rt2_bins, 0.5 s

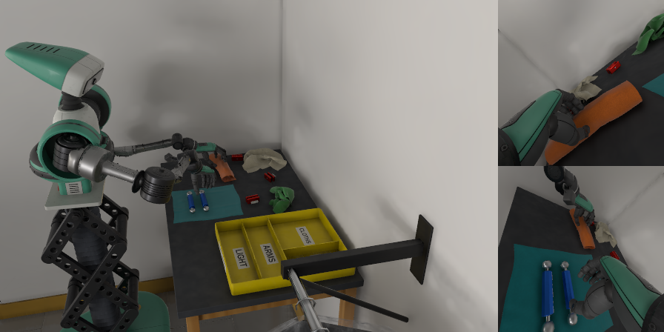R 434 61 81, -1 1 -100, 57 82 0, 45, tips 15 17 124, 21 77 125, 4 77 125, -12 77 121, -27 80 109. L 539 346 42, 42 4 -91, -91 -7 -42, 35, tips 15 -32 124, 21 -82 125, 4 -81 126, -13 -76 122, -27 -53 109. Base. Camera 329 -1633 1069, 16 87 -47, 98 -19 -3

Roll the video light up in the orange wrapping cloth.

0 128 128 128 128 128 128 136 128 128 128 128 128 128 128 128 128 128 128 128 128 128 128 128 128 128 128 128 128 210 128 123 128 128 127 128 128 127 128 128 126 128 128 129 128 128 128 128
